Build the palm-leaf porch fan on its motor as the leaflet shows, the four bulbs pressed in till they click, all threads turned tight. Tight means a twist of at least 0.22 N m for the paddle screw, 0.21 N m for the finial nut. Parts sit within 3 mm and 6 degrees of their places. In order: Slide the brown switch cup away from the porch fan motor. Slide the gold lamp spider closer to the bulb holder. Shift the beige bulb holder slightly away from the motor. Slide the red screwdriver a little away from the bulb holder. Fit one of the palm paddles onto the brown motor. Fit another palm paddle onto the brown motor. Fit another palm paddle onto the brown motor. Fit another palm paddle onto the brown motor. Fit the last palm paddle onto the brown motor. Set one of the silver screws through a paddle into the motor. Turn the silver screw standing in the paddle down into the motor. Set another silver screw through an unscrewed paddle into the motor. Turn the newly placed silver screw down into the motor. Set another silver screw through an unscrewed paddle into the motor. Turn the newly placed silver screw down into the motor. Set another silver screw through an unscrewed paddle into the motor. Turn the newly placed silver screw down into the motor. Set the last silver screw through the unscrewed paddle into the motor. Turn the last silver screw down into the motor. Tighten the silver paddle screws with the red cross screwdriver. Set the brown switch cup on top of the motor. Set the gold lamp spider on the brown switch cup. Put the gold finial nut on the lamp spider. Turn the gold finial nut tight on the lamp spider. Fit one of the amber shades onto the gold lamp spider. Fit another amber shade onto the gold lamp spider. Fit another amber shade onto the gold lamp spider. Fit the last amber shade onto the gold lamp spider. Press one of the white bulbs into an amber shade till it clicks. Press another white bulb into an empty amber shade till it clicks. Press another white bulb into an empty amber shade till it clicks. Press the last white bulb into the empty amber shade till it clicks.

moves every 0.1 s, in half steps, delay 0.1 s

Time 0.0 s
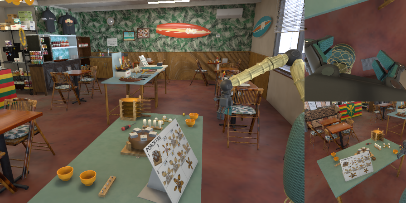C516 R629638629500600500568500573112e740537636

hold
R500498500
R500492500e500492500
R500484500e500484500
R499476499e500476500
R499470499e500470500
R500464500e500464500
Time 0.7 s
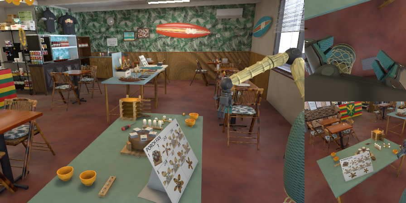C516 R629634629500600500568500573112e740532636

R500458500e501460499
R500450500e503458497
R499452499e501458499
R500456497e500458500
R500458500e500458500
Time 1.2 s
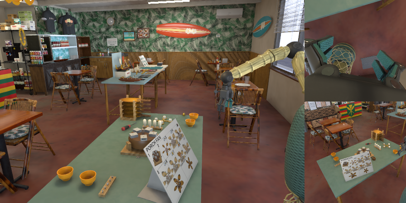C516 R629622629500600500568500573112e741520635

R500458500e500458500
R500458500e500458500
R500458500e500458500
R500460500e500460500
R500460497e500460500
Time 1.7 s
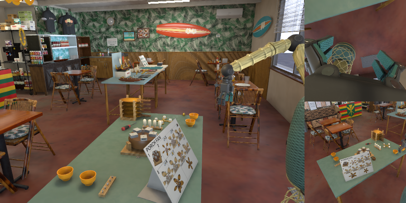C516 R629610629500600500568500573112e741509635

R500460497e500460500
R500462500e500460500
R500462500e500460500
R500458500e500460500
R499458499e500460500
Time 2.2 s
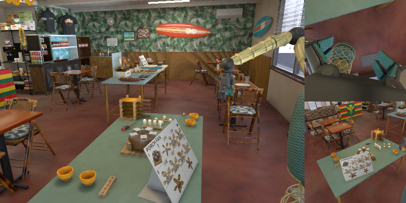C516 R629599629500600500568500573112e741498635

R499460499e500460500
R500462500e500460500
R500462500e500460500
R500462500e500460500
R500460497e500460500
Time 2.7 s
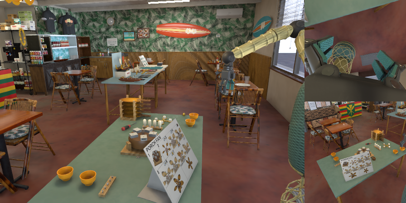C516 R629589629500600500568500573112e741487635

R499458499e500460500
R500458500e500460500
R500460500e500460500
R500460500e500460500
R500462500e500460500
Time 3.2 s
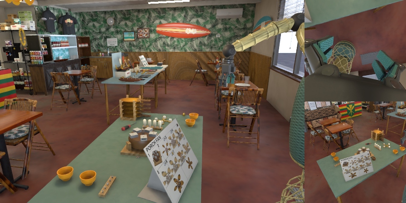C516 R629577629500600500568500573112e741476635

R499458499e500460500
R500458497e500460500
R501460499e500460500
R500460500e500460500
R500460500e500460500
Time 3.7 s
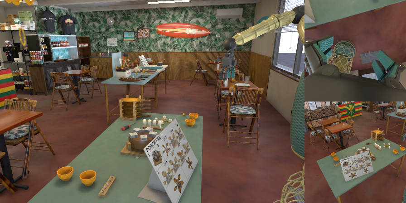C516 R629566629500600500568500573112e741465635

R499460499e500460500
R499462499e499460501
R500466500e497460503
R500474500e497464503
R499480499e499474501
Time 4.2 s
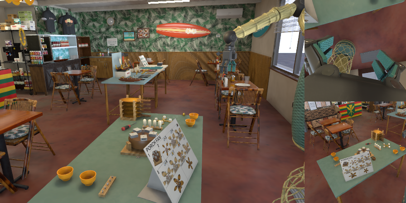C516 R629556629500600500568500573112e740454636

R499488499e500486500
hold
hold
R499498499500500500468
R487504496
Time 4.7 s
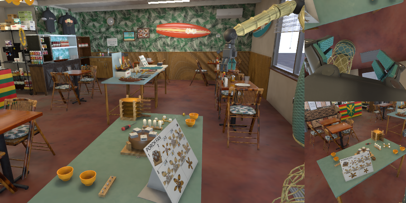C516 R629554629500600500568500573112e740453636

R471516492
R450540486
R431564483e414518502
R420578480e398528504
R416584479e391534500
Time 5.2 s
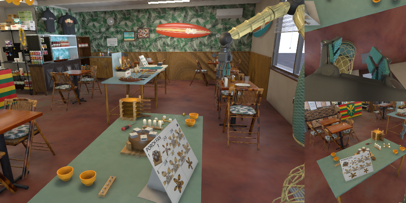C516 R617565626500600500568500573080e721456635

R416586479e391538497
R414588477e391546494
R414588477e395550492
R416586479e398554489
R416586479e400558486
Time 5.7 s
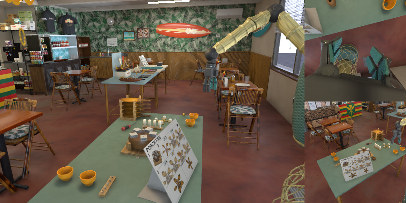C516 R594589621501600500568499573080e691469633

R414588477e402566485
R414588477e406570483
R414586477e410574482
R416586479
R416588479
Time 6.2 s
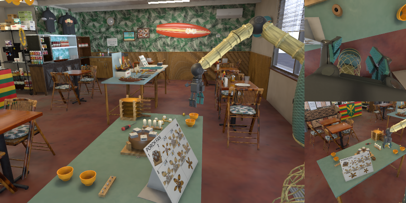C516 R570613615501600500568499573080e665490629

R413586479
R413586479e427596473
R414590480
R417592480
R422592481
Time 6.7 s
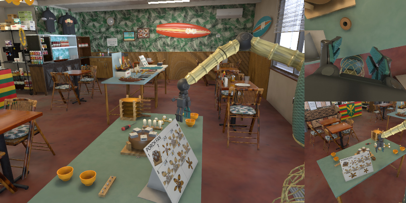C516 R547637610501600500568499573080e645517620

R427596481e446616464
R442596486
R460592493
R479568496
R494540497
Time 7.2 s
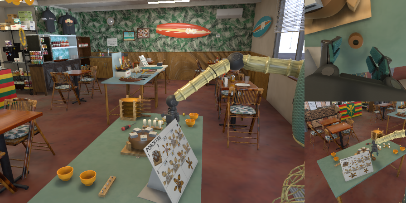C516 R532662606501600500568499573080e634544611

R500516503
hold
hold
R500500500
R500502500
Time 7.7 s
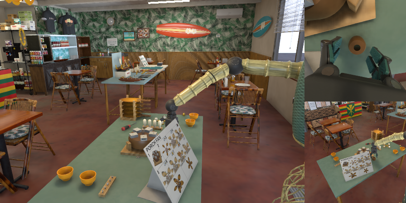C516 R531666606500600500568500573080e633545611

R503514506
R505528510
R502532507499500501500
R500528503
R500516500
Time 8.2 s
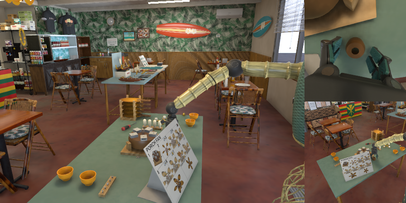C516 R532672608500600500568501573080e633550611

hold
hold
R500498500500500500460
R501500499500500500460
R501500499500500500460
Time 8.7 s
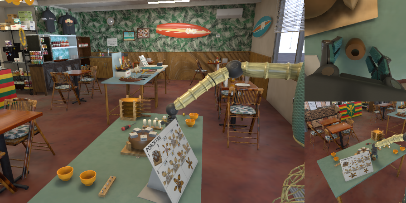C516 R532673607499600500568501573059e633551611

R500498500500500500460
R500498500500500500490
R500498500500500500490
R500498500500500500490
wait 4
R502490504
R503482511
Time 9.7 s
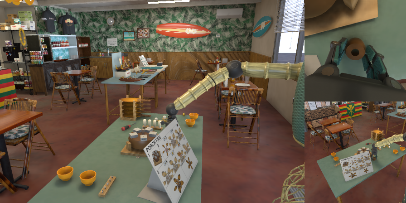C516 R532673607500600500568501573055e633550611

R510484531e512492525
R516494548
R518498557
R516498556
R514502543
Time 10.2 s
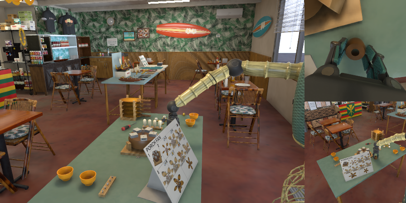C516 R535670619500600499568501573055e637549619

R509506528
R505510515
R502512504
R500508500
hold
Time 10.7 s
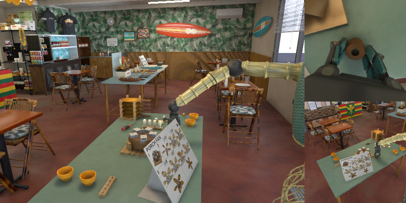C516 R537673624500600499568501573055e638551620

hold
hold
R501498499500500500517
hold
hold
hold
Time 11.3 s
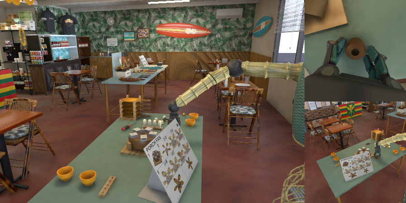C516 R537673624499600500568501573072e638551620

R500502500
hold
hold
hold
R500476500
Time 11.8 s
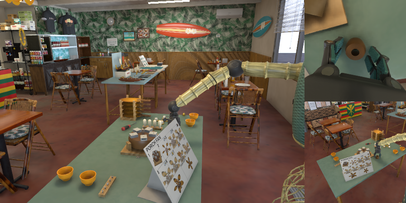C516 R537673624500600500568501573072e638551620

R500450500
R500422500e510444512
R500404500e516430512
R499388501e516422509
R501382501e519420506
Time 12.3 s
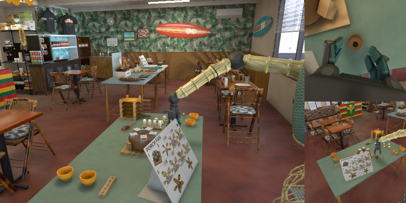C516 R537652624499600500568501573072e641534623

R500384500e519426504
R500398500e518436501
R499426501e513458501
R500456500e506476500
R499482499e501492499
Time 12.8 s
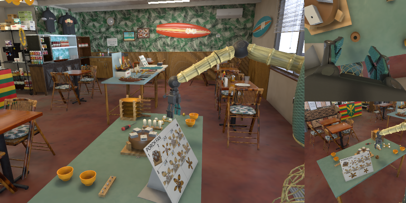C516 R537628624499600500568501573072e646519623

hold
hold
hold
B500500501
B500500511
B500500528
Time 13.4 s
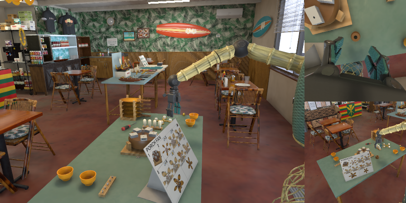C516 R536627622499600499568501574072e644519622

R497500494 B500500540
B500500540
B500500528
B501500512
R506498508500500500500 B506500504
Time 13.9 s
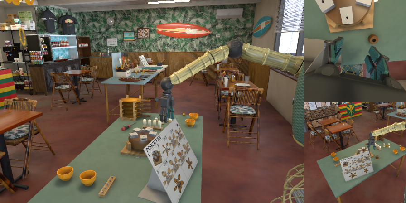C516 R523627599500600500559500581072e631519612

B513500506
B520500512
R494504497 B528500516
B535501519
B541501522
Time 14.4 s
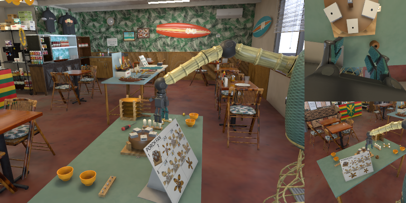C516 R509627597500600500555500584072e616519614

R499502499 B546501524
B551501527
B555501530
R499500499 B558502532
B560502533
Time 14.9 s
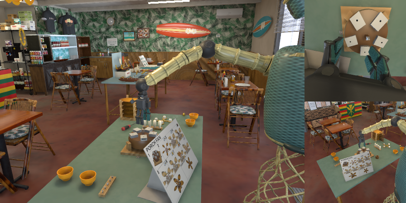C516 R476627589500600500545500589072e581519617

B561502532
B561502532
B559502531
B557502530
B554502529
